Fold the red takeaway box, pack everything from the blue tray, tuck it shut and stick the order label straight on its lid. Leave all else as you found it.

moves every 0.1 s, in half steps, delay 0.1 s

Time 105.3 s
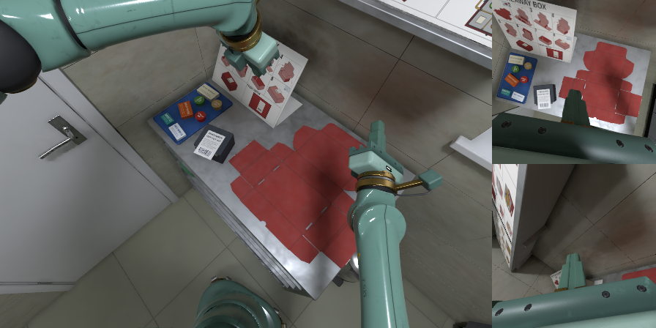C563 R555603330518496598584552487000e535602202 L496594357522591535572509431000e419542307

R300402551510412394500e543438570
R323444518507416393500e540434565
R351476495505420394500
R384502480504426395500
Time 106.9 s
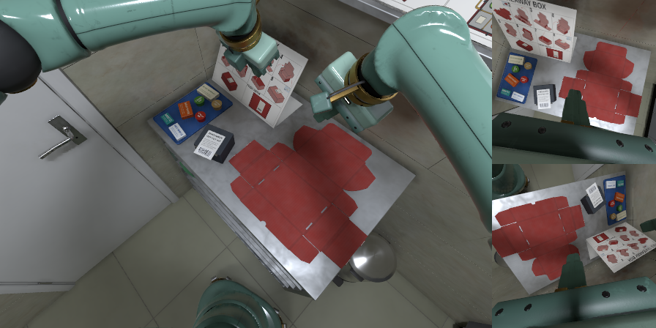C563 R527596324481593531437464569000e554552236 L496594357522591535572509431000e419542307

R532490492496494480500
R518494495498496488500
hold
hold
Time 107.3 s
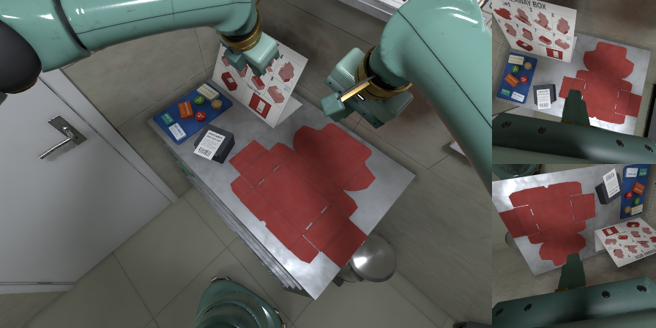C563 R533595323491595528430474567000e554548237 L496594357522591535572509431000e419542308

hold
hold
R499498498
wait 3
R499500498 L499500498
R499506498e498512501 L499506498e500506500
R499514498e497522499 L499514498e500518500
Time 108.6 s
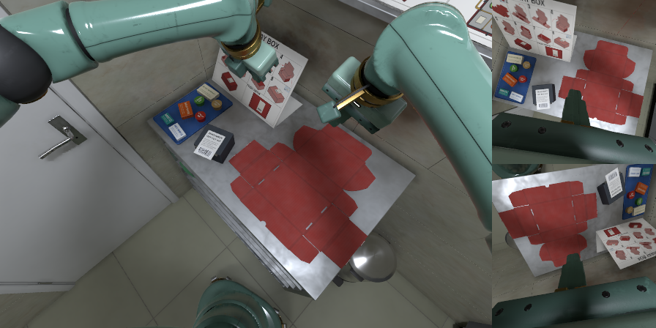C563 R533599322492596528430474567000e554554237 L496599357522591535572509431000e419547307

R499548498e498552501 L499546498e500554500
R499554498e498554501 L501552497e500556500
R499550498e500550500 L499550498e500554500
R499542498e500546500 L500544500e500548500
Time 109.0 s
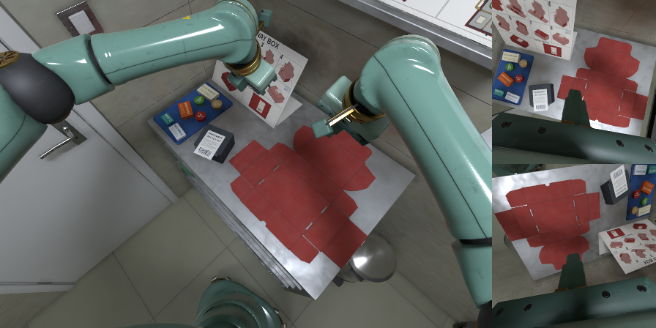C563 R533608323492596528430474567000e553564237 L496607357522591535572509431000e419558307

R500534500e501540502 L500536500e498542501
R500538500e501542502 L499538498e499544503
R499542498e501544502 L499540498e499548503
R499538498e503542501 L500540500e499544503
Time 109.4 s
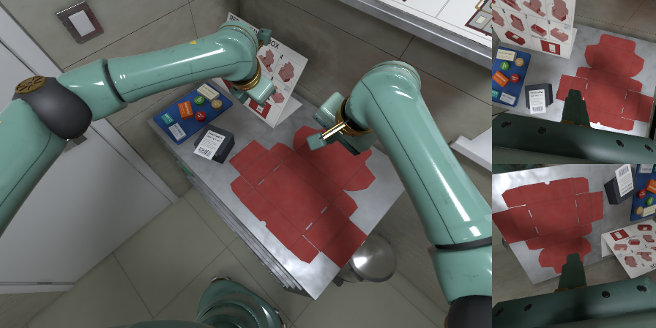C563 R533618323492596528430474567000e553574237 L496618357522591535572509431000e419568308

R502540499e503544501 L502542499e499544503
R502542499e503546501 L499540498e499546503
R501540497e501544502 L499538498e499546503
R499534498e504538503 L499534498e499540503
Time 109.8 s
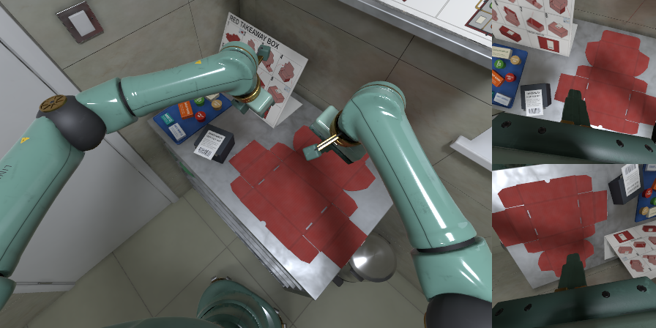C563 R533627323492596528430474567000e554583237 L496627357522591535572509431000e419577308

R499536498e504540503 L499536498e499540503
R500538500e502542504 L500538500e499542503
R500536500e504540503 L500536500e500540504
R499538498498500501500e504542503 L500538500e500542504
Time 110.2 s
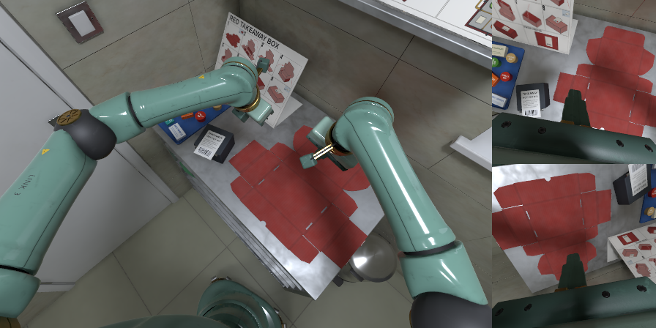C563 R533635323492596528430474567000e555592237 L496634357522591535572509431000e419586308

R499540498e505544504 L499540498e498544505
R500544500e506548503 L501544497e498548505
R500546500e508552502 L500546500e498552505
R500548500e508554502 L500548500e498554505
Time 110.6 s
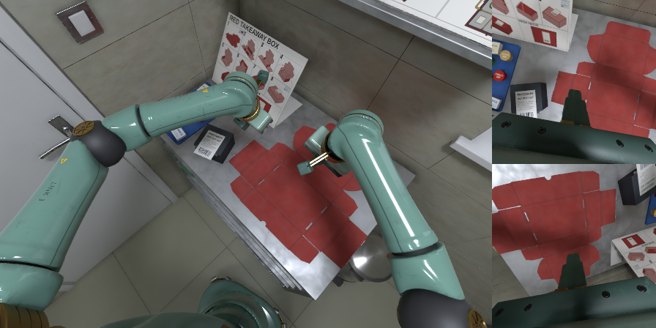C563 R533643323491596527430475567000e556601238 L496643357522591535572509431000e418595309

R499548498e508554502 L499548498e498552505
R499544498e508550502 L499544498e498550505
R499544498e508548502 L500542500e498548505
R500540500e508546502 L500542500e499546507
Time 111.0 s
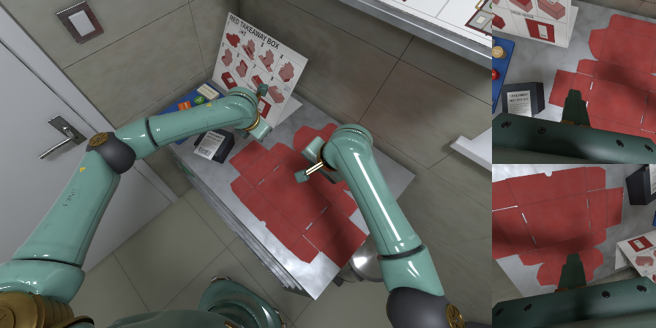C563 R533653322491596527430475567000e557612238 L496653357522591535572509431000e418606311

R500542500e509548504 L499542498e499548507
R500542500e509550504 L499542498e498550508
R500546500e511552503 L500546500e499550507
R499546498e511550503 L500544500e499550507
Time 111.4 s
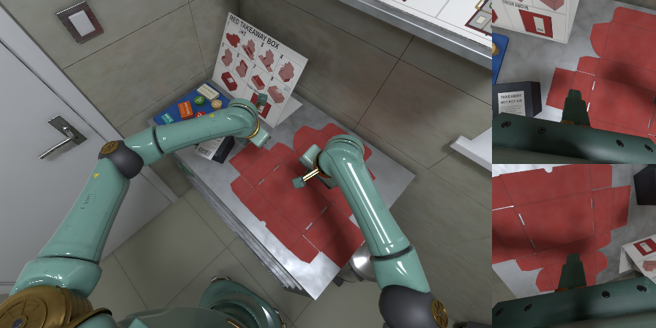C563 R533662323491596527430475567000e559622239 L496662357522591535572510431000e417616312

R499542498e511548503 L500542500e499548507
R499540498e511546503 L499540498e498546508
R499540498e512546505 L499540498e498546508
R500542500e512548505 L499542498e499548510
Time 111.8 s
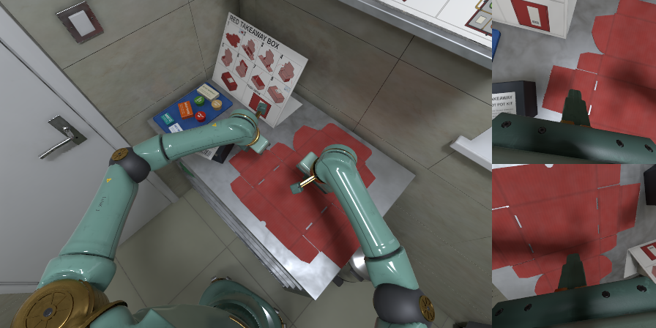C563 R533672323491596528430474567000e561632240 L497671357522591535572510431000e417627314

R500544500e512548505 L502544499e499550510
R500542500e515546506 L500542500e499548510
R499538498e515544506 L499538498e499548510
R499534498e515542506 L499534498e497546511
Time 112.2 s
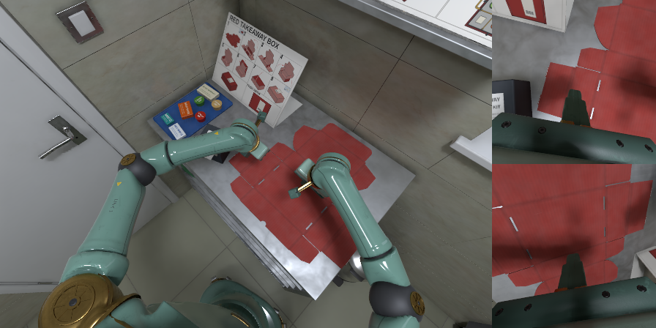C563 R533681323491596527430475567000e564642241 L497680357522591536572510431000e417637316

R499528498e516538507 L499528498e497540511
R500520500e512526505 L499520498e498530508
R499512498e508514502 L499512498e500520504
R499504498502500499500e504504500 L499504498
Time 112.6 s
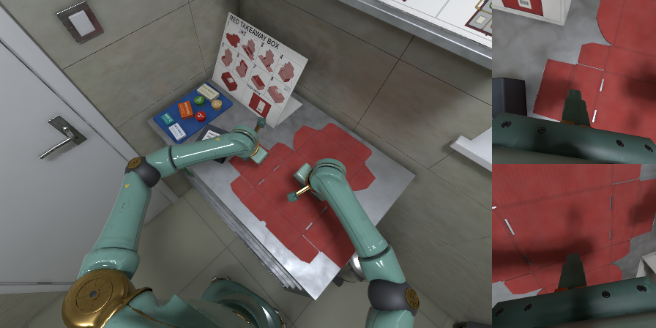C563 R533687323491596527430475567000e567650243 L496687357522591535572509431000e416645318

hold
hold
hold
R495528491 L501528497
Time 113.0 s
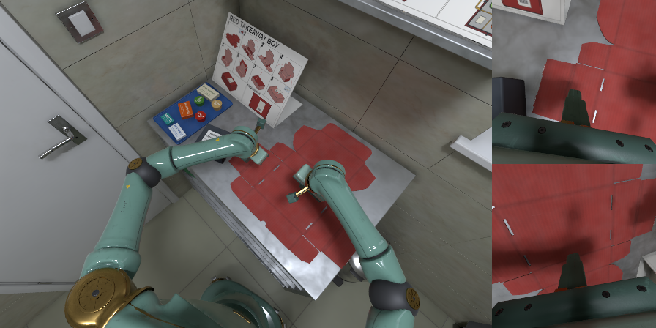C563 R533687322492596528430474567000e568650243 L496687357522591536572510432000e416646318

R493556483 L501552497
R492570482 L501564497
R493564483498502501500 L501558497
R495552487 L500546496
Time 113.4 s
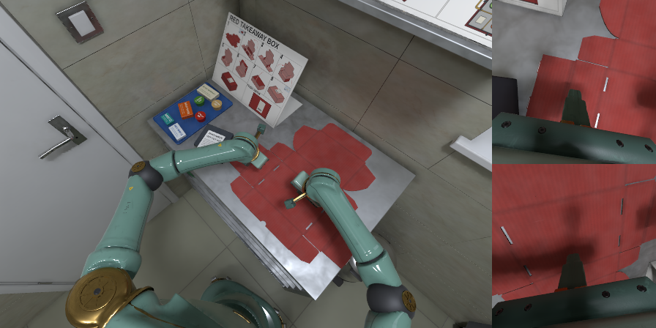C563 R532697320492596528430474567000e568656240 L497696357522591535572510432000e416650317

R498538492500500500500 L498532496
R501528497 L499522498
R499522498 L499520498
R499514498 L500512500
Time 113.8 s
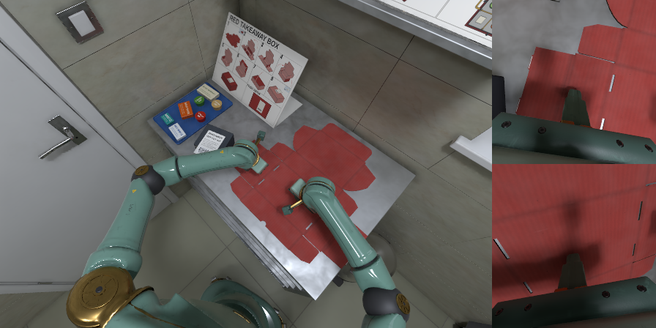C563 R532706318492596528431475567000e567660238 L497704356522591535572510431000e416654316

hold
L500502500500502500500
hold
hold
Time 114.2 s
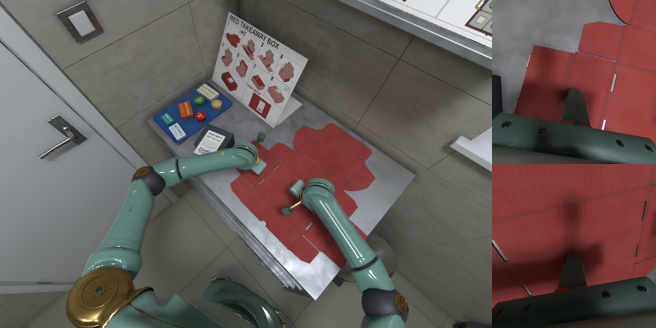C563 R532707318492596528430474567000e567661238 L497705356522591536572510431000e416655315

L500504500
L501504497
R501506490 L502504492
R505506479 L508504482
R511506466 L512504468
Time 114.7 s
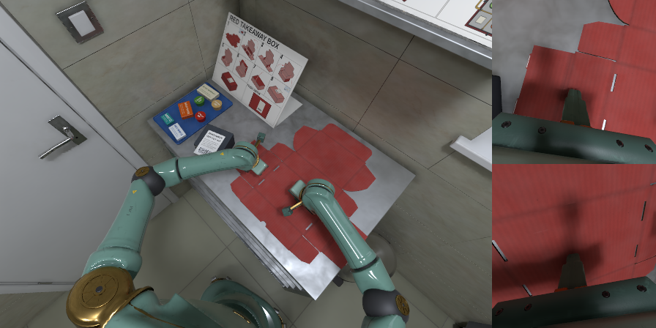C563 R532707318492596528430474567000e567661238 L497705356522591536572510431000e416655315

R515506457498502501500 L515504457
R517506452 L517506452498502501500
R517508452 L520504453
R515508453497502499500 L518506454500502500500
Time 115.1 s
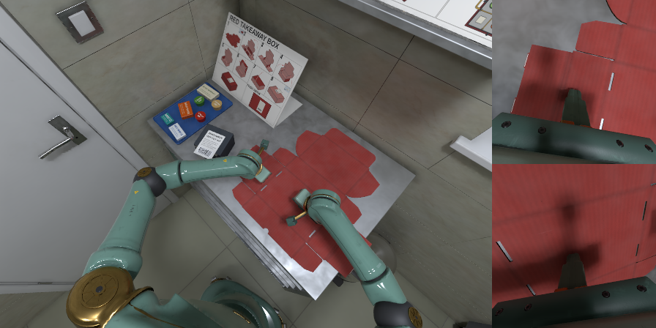C563 R534706310491595529431473568000e573663232 L500705348522591536572510431000e417656315

R515508453 L519504455
R517508452 L516504455498502501500
R516508450 L517506452
R516508450 L518504454498502501500
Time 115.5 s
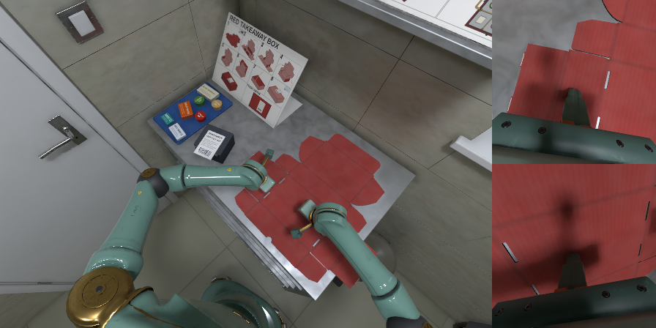C563 R537706302492595529432474568000e579663225 L503705340523590536571510430000e419657315

R517508452497502499500 L518504454
R517508452 L518504454
R517508452 L518504454498502501500
R516508450 L516504455
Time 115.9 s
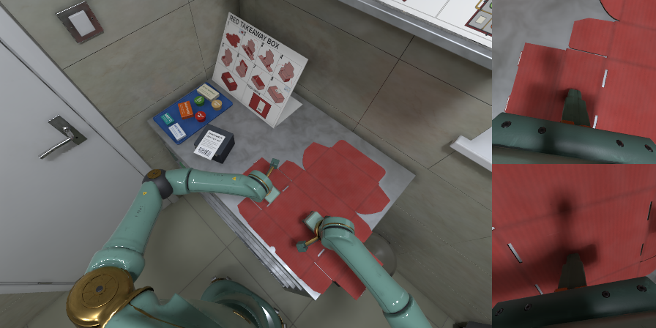C563 R541706291492595529433474569000e585664217 L507705330523591536570510430000e423658314

R517508452497502499500 L517504456
R517508452 L518504454499502498500
R516508450 L518504454
R516508450 L519504455498502501500
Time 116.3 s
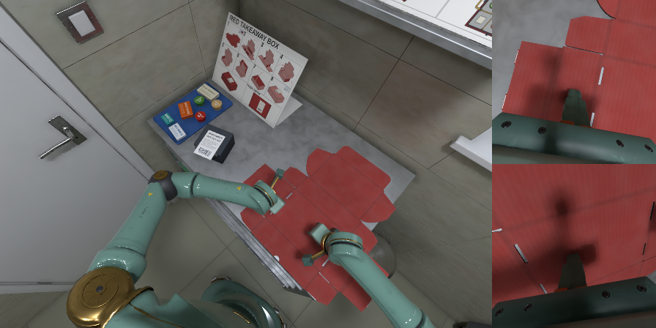C563 R544706282493595529433474570000e589663209 L510705321524590536570510429000e426659314

R517508452497502499500 L518504454
R517508452 L518504454498502501500
R516508450 L517504456
R515510453 L518504454
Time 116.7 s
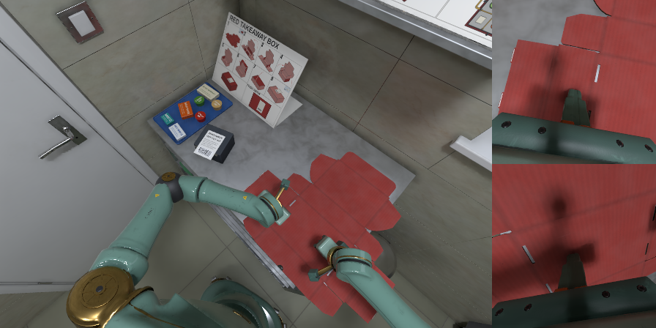C563 R547706273493596529434474570000e593662200 L514705312523591535569510428000e432660313

R515508453498502501500 L518504454498502501500
R516508450 L519504455
R517508452 L517504456500502500500
R514508460 L512504464
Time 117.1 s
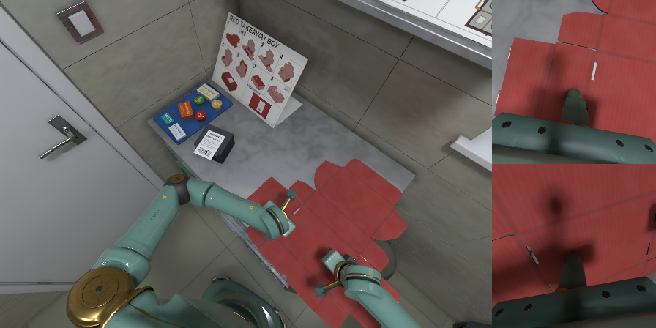C563 R550706264493595529435473571000e596660190 L517705304524591535568510428000e437660311

R509508470 L511504474
R504508482 L506504485
L503504494
R502506495
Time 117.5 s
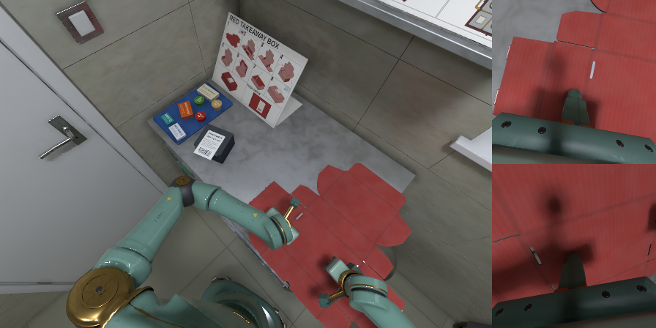C563 R552706259493595529435473571000e597658184 L519705299524591535568510427000e441661310

hold
R503504496497500499540 L502500499
R503488496497500499540 L507484492498502496500
R506474494498502501540 L516468484497506490500
R526464497501510511515 L542468456491512475500
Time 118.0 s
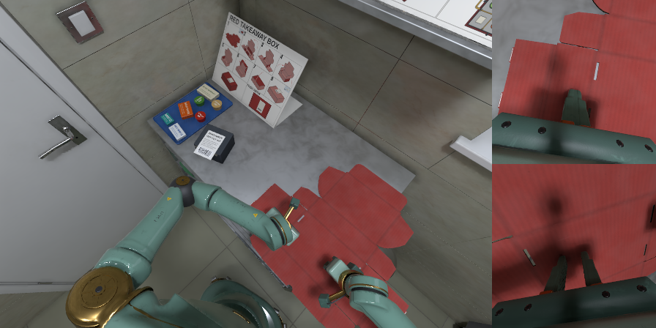C563 R552705259493596528435474571040e598657184 L519704298525591534568509427000e441661310

R548456496503518521500 L563482428485518460500
R568460494502524533500 L575490413482522451500
R579466495502528537500 L573492414484522450500
R587470496503532539500 L557502434488518461500
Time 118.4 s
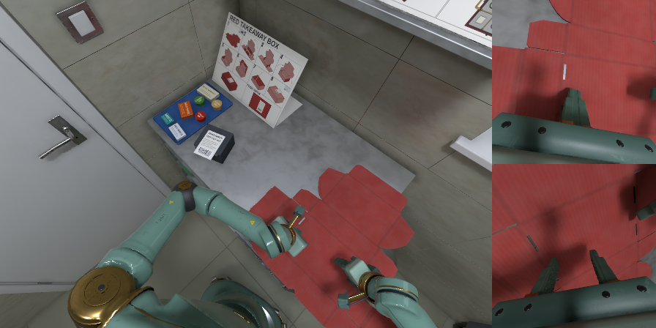C563 R561697258483594530447465578055e600650176 L531700286549584522558487420000e442667307

R587470496504534541500 L536514457492512473500
R587468496506532540500 L517522477e490520490
R587470496504532541500 L505524493499502494500
R586474498503534542500 L500522500
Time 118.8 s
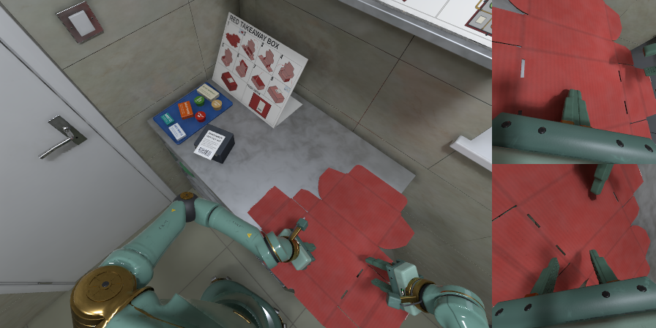C563 R577692258467587537475454585055e600643164 L540701276566574512547472416000e440674302

R583484502502536545500 L498518501
R570500507498536547500
R559516511495536549500
R550526516490538549500
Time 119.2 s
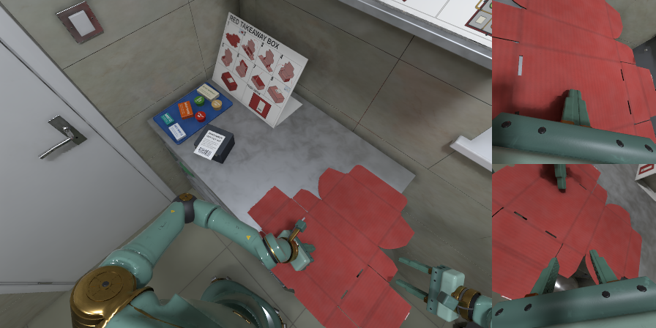C563 R596688258451571550517452586055e600643163 L540704276568572512546471416000e439675301

R546532518490538549500
R546532518490536549500
R546532518490538549500e491550537
R546534518489538547500e485560538
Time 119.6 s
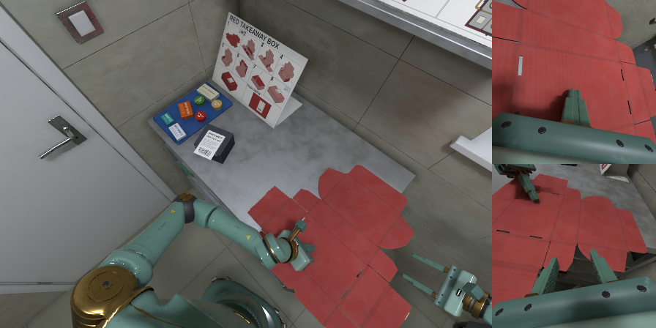C563 R605693261443558558550468581055e599649169 L540704276568572512546471416000e439675301

R542542518491536546500e480564546
R529552519493526533500e476560548
R511560519495516521500e475554546
R498562517498508508500e475548541
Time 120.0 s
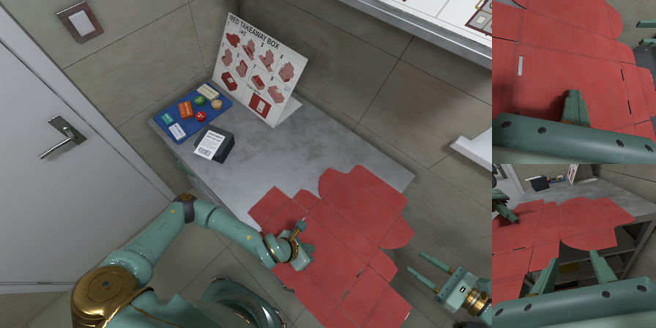C563 R615702265443542570576496565055e595662179 L540704276568572512546471416000e439675301

R492558514499504503500e476540536
R492538507e485524522
Re493510508
hold
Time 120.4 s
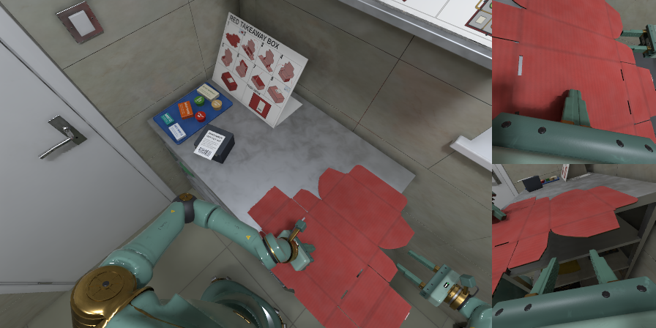C563 R614713268443540572579501562055e591670186 L540704276568572512546471416000e439675301

hold
hold
hold
R501500502
hold
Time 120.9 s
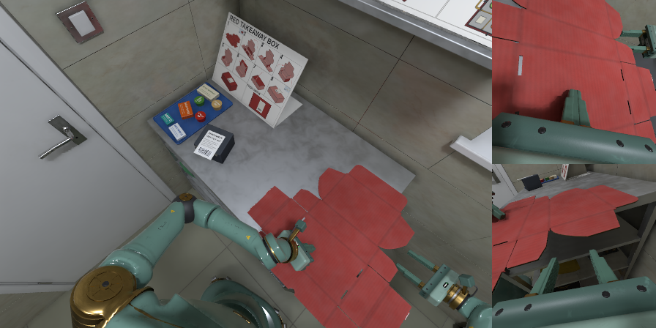C563 R614714268444540572579500562055e591670186 L540704276568572512546471416000e439675301

hold
hold
R482496521500498500500 L500514500
R462496544e487518509 L500516500
R452496554500496500500e484522513 L500518500
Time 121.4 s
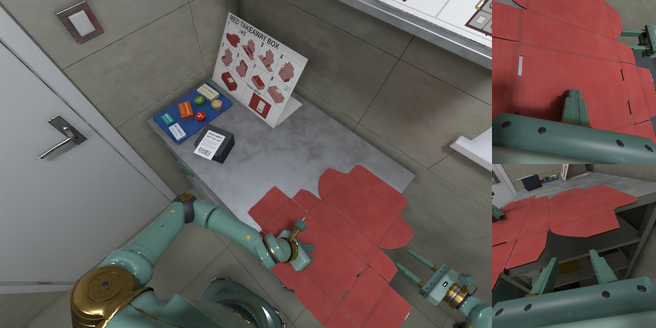C563 R613713270443540572579500562055e590670187 L540704276568572512546471416000e439675301

R452496554
R457490551500498500500
R452480549500496500500
R466458530500496500500
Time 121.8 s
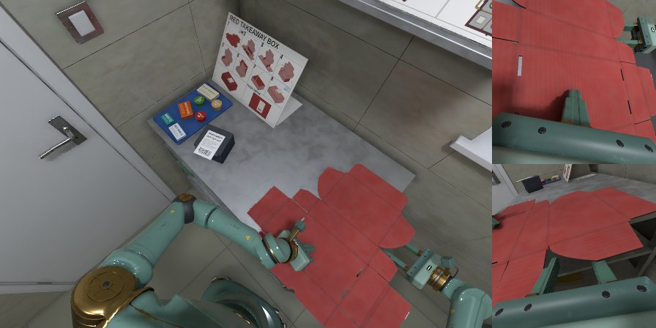C563 R604712280442540571577500563054e588674190 L540704276568572512546471416000e439676301

R478440510500496500500
R481432495500494500500
R475432488500490500500
R467436477501482502500
